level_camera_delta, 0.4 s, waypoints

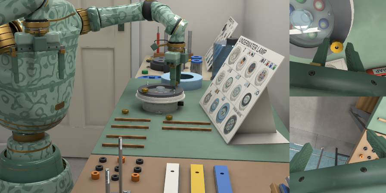R -287 282 1159, -1 100 0, 91 1 41, 110. L 119 411 1619, 0 100 0, 44 0 90, 33. Base. Camera 1319, 0 28 96, 100 0 0

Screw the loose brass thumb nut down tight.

R500500500 L499498500499392501479 B500500500
